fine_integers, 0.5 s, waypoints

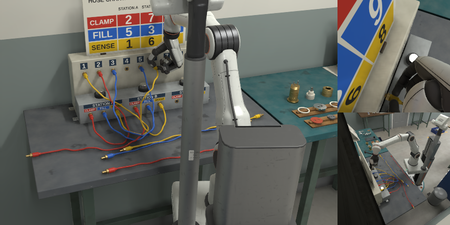R 703 240 172, 13 67 -73, 23 -74 -64, 0, tips 23 52 153, 26 82 156, 9 64 89, -14 62 79, -31 60 72. Base. Camera -1028 272 926, 87 -5 -49, -5 -100 2
70303,24010,17222,-23936,-2208,-2717,0,2266,5208,15348,2570,8160,15596,902,6425,8902,-1419,6189,7916,-3138,5972,7191,0,0,0

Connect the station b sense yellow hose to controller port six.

70970,24547,17470,-23879,-2333,-2791,43,2660,7223,14346,2966,6076,14500,906,6356,8868,-1479,6060,7946,-3072,5972,7232,5,0,4
